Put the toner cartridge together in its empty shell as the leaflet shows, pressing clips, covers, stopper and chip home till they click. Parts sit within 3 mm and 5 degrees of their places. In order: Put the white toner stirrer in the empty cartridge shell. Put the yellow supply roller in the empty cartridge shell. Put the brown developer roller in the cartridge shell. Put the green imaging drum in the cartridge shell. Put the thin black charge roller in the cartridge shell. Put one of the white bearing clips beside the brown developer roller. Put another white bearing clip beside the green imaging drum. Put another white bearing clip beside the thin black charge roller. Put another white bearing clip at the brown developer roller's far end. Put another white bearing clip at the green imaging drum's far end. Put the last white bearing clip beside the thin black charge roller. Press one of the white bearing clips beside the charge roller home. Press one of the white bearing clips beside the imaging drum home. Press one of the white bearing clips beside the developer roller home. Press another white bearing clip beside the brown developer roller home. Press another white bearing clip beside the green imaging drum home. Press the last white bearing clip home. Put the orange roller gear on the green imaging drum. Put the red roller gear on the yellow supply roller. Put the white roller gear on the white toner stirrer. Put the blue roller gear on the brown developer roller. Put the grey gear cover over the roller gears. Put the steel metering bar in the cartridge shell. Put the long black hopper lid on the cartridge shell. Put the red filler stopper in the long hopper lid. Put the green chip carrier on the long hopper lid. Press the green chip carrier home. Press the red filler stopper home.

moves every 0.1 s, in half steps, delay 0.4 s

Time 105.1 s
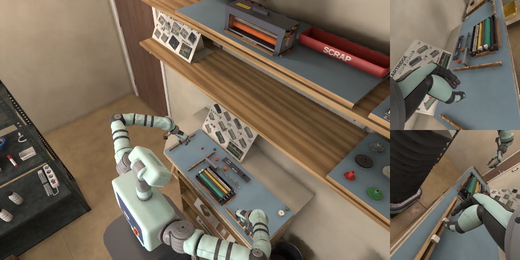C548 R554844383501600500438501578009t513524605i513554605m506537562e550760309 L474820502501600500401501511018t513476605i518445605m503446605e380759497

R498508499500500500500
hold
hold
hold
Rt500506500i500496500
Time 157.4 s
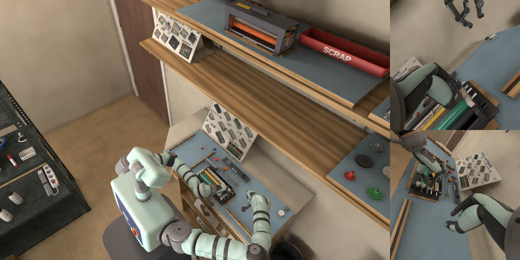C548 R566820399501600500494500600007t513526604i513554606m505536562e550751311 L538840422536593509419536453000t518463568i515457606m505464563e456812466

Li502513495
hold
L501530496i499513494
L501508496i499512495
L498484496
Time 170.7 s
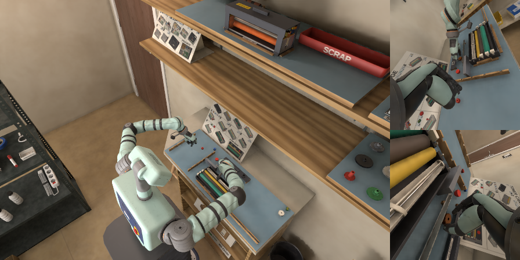C548 R541849472536592516459500591017t513519604i513560605m505536562e541771381 L487820498501600500404501527000t518463568i515461604m505464563e392783501

hold
Rt500505500i500497500
hold
Ri500497500
Rt500504500i500497500
Ri500497500
Rt500499500i500501500
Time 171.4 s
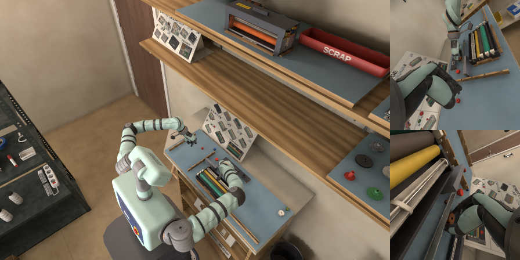C548 R542850472535592515459501591016t513520604i513559605m505536562e541772381 L487820498501600500404501527000t518463568i515461604m505464563e392783501

Rt500503499i500497499m500500499
Rt501507498i501493498m500500497
hold
Rm500500497
Rm500500497
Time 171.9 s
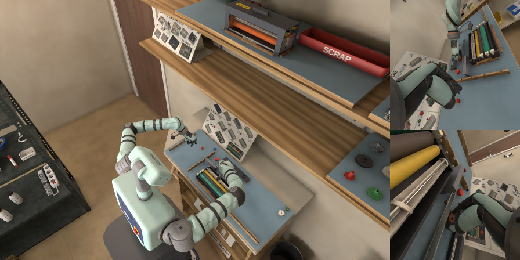C548 R542850472535592515459501591011t513523605i513557605m505536562e541772381 L487820498501600500404501527000t518463568i515461604m505464563e392783501

hold
Rm500500497
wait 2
R498482496m500500498
R498462496
R499440489502502504500
R498426480505506509500m500501499e516450474
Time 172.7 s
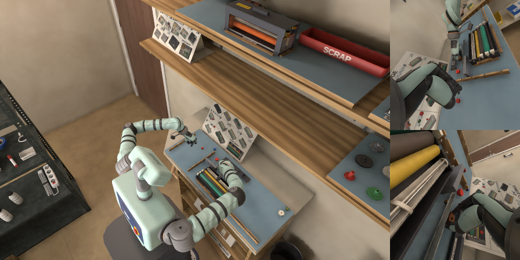C548 R542850472535592515459501591009t513525604i513556605m505537556e541772381 L487820498501600500404501527000t518463568i515461604m505464563e392783501

R501434467509512518500
R501452454511516527500
R503476448512518530500
R504490447512518530500
R503498448513518531500
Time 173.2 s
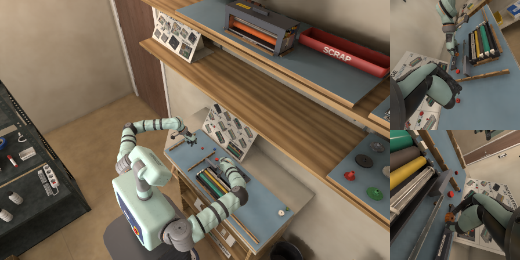C548 R542839470533593516461497592009t513525604i513556605m505537554e544764377 L487820498501600500404501528000t518463568i515461604m505464563e392783501

R500500449513516531500
R500500449513516531500
R501500447515516530500
R503500448515516530500
R502500450513516531500
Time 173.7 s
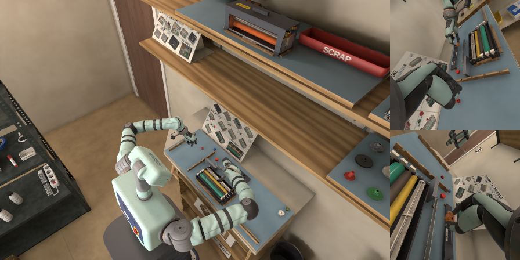C548 R542833458511597524480479596010t513525604i513556605m505537553e552764360 L487820498501600500404501528000t518463568i515461604m505464563e392783501

R502500450513516531500
R502500450515516530500
R500500449515516530500
R500500449515516530500
R501502452516516531500
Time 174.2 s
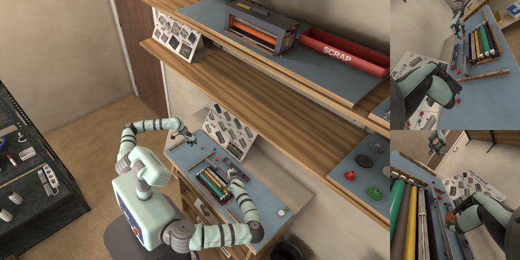C548 R542833445488593536504464593010t513525604i513556605m505537553e556776339 L487820498501600500404501528000t518463568i515461604m505464563e392783501

R501502452516514531500
R501502452515514530500 L498498499
R499502450516514531500
R499502450516514531500
R501502452516514531500
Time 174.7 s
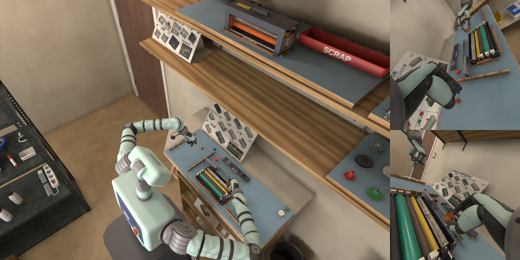C548 R543833432470581551529457585010t513525604i513556605m505537553e552788320 L487820498501600500404501528000t518463568i515461604m505464563e392783501

R499504453516514531500
R498506452516514531500
R495514455517514529500
R493528464516514528500
R489546478511510522500
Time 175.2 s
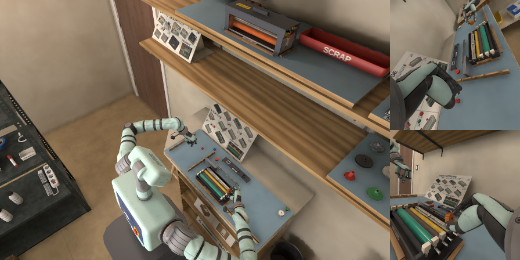C548 R543833420457562566553457574010t513525604i513556605m505537553e545794304 L487820498501600500404501528000t518463568i515461604m505464563e392783501

R487554494507506513500
R487546503505504507500
R492532504
R495516503500500500500
hold
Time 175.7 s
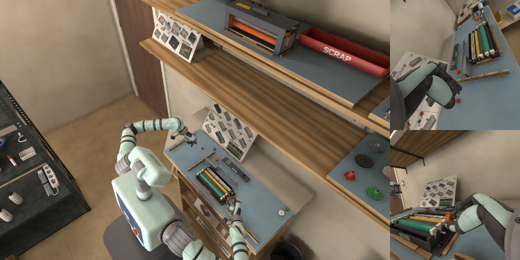C548 R542839410453540579571464561010t513525604i513556605m505537553e538801296 L487820498501600500404501527000t518463568i515461604m505464563e392783501

hold
hold
hold
hold
hold
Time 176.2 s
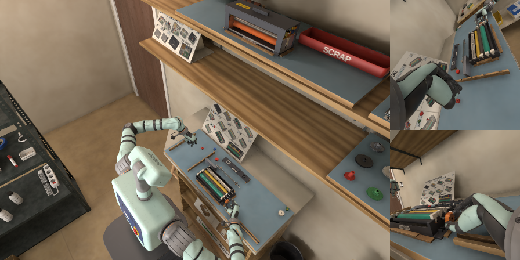C548 R540847411453537580573465559010t513525604i513556605m505537553e536807298 L487820498501600500404501528000t518463568i515461604m505464563e392783501

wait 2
R497498503500498500500
R495498506502498501500
R494498508
R493498505
R493498505
R495496503
R496496502
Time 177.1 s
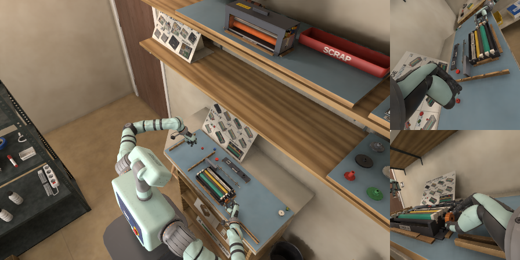C548 R539847412452536580573465559010t513525604i513556605m505537553e537807299 L487820498501600500404501527000t518463568i515461604m505464563e392783501

hold
hold
hold
hold
R496496502
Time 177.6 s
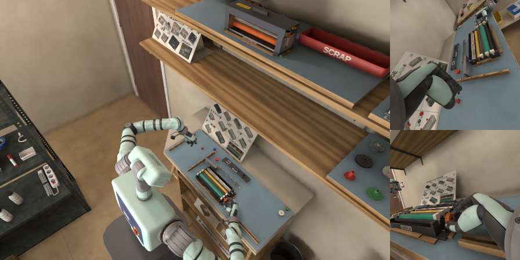C548 R538847413452536580573465559010t513525604i513556605m505537553e536808300 L487820498501600500404501527000t518463568i515461604m505464563e392783501

R495496503
R496498502
hold
hold
hold
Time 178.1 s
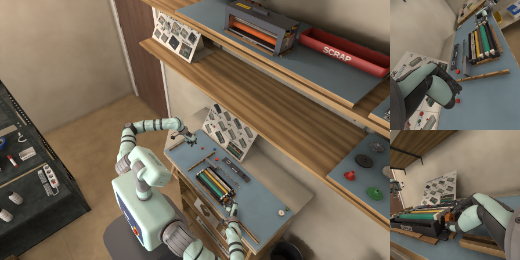C548 R538847413452536580573465559010t513525604i513556605m505537553e536809300 L487820498501600500404501527000t518463568i515461604m505464563e392783501

hold
Rt500503499i500497499
Rt500499500i500499500
Ri500501500
Rt500499500i500502500
R498496499
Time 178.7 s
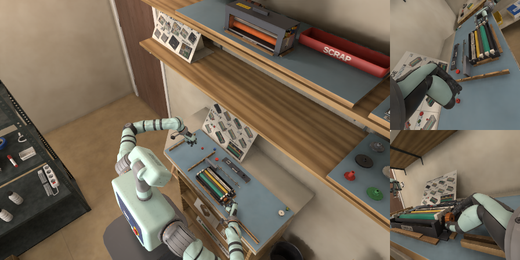C548 R538847414452536580573465559010t513525604i513556605m505537553e536809300 L487820498501600500404501527000t518463568i515461604m505464563e392783501

R498492499
R498490496
R501490493
R506490489t500498500i500499500m500499502
R510492485i500500501m500500505
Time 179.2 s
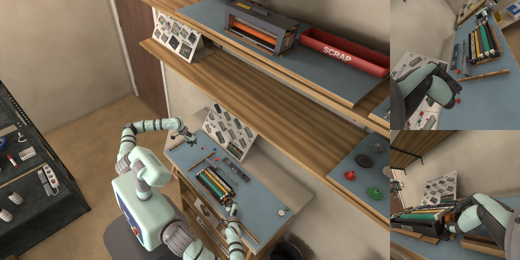C548 R538847414452536580573465559013t513523604i513558605m505537553e536809300 L487820498501600500404501527000t518463568i515461604m505464563e392783501

R518494494t500497500m500499506
R527496511i500501500m500500505
R525498517m500500502
R511498509m500500502
R502496501m500500502
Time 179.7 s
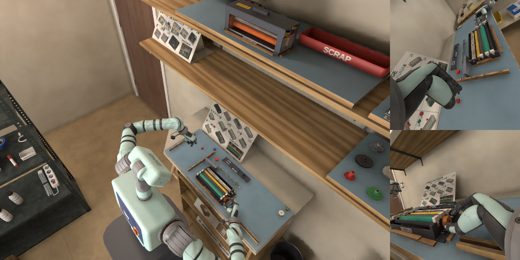C548 R540845411452536580573465559014t513521604i513558605m505537556e536807298 L487820498501600500404501528000t518463568i515461604m505464563e392783501

hold
Rm500500502
hold
hold
R497498500
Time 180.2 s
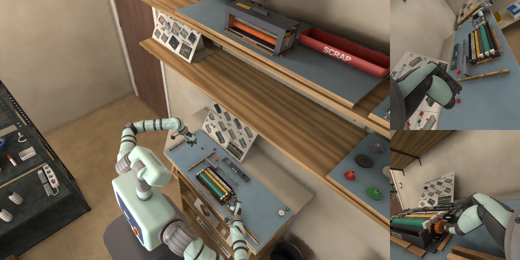C548 R544845414452536580573465559015t513520604i513559605m505536561e539805302 L487820498501600500404501528000t518463568i515461604m505464563e392783501

R495498503
R492498504
R492498504
R493498505
R493496505
R495496503
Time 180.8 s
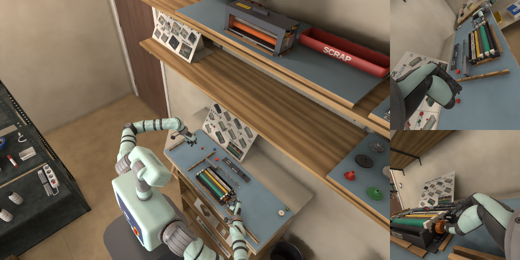C548 R543845415452536580573465559015t513520604i513559605m505536562e539806302 L487820498501600500404501528000t518463568i515461604m505464563e392783501

R496498502
hold
Rt500500501
hold
hold
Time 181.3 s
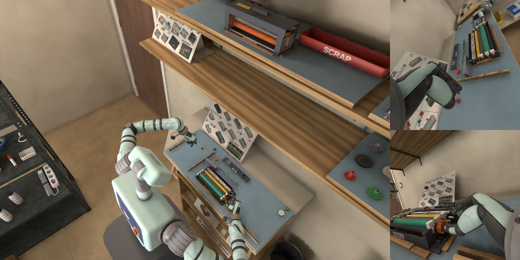C548 R542845416452536580573465559016t512519604i513559605m505536562e538807302 L487820498501600500404501528000t518463568i515461604m505464563e392783501

hold
Rt501500500
hold
R500492497t501499500i499501500 L490496502500498500500
R507484488 L478494505500494500500
R508464486498500499500 L461494510500486500500
R502434494498498496500 L446494513500480500500
R494416513495498491500 L446496513500480500500
R488414534490496484500 L460500509500486500500
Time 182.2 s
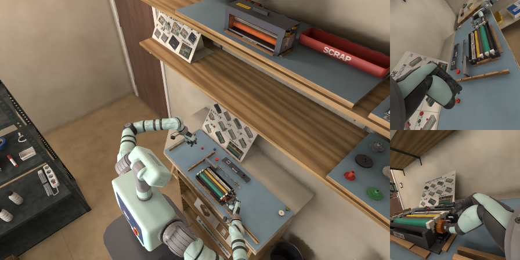C548 R543845415452536580573465559016t513520605i513559605m505536562e539807302 L486820498501600500404501527000t518463568i515461604m505464563e392782501

R484430546486492476500 L478504505500492500500
R483458553483492471500 L492502504
R484480554481494469500
R484490554481494469500
R482492555481494469500
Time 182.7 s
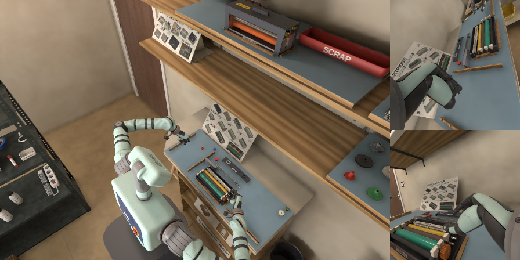C548 R543829418454544577569463562017t513519605i512560605m505536562e539803299 L475820502501600500401501512000t518463568i515461604m505464563e379776498

R480494556480492468500
R482494555480492468500
R482494555482492468500
R480494556482492468500
R482494555481492469500
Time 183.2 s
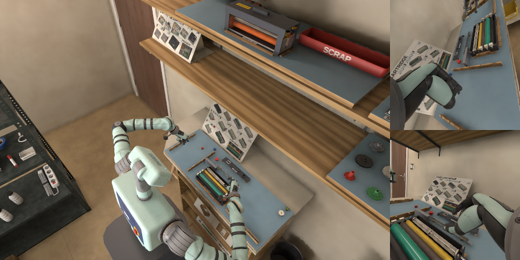C548 R539824433464568564553458574017t513519605i512560605m505536562e540813314 L474820502501600500401501511000t518463568i515461604m505464563e378775498

R482494555481492469500
R479494555482492468500
R479494555482492468500
R480494553482490468500
R480494553482490468500
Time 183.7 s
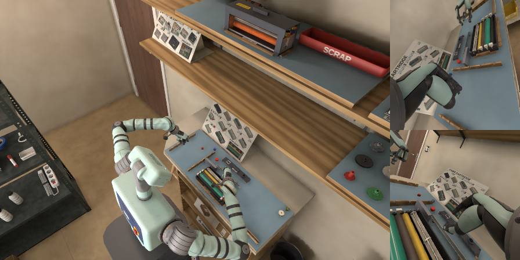C548 R534824448483586548534460585017t513519605i512560605m505536562e545810335 L474820502501600500401501511000t518463568i515461604m505464563e378775498

R480496553483490471500
R480496553483490471500
R480496553484490469500
R480496553485490467500
R480496553484490469500
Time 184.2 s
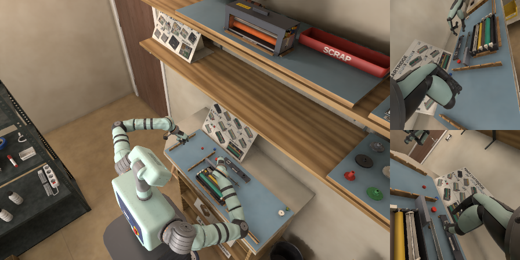C548 R530824464507595532515468593017t513519605i512560605m505536562e545803358 L474820502501600500401501511000t518463568i515461604m505464563e378775498

R480496553484490469500
R480498553484488469500
R483500550485488470500
R484500546487490474500
R487504536489494478500
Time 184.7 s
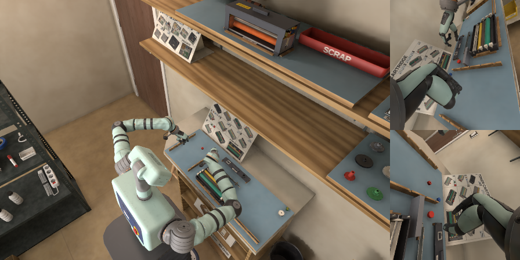C548 R526824479532593518498482598017t513519605i512560605m505536562e538793379 L474820502501600500401501511000t518463568i515461604m505464563e378775498

R491506521494496485500
R495504509498496493500
R497502500500498497500
hold
hold
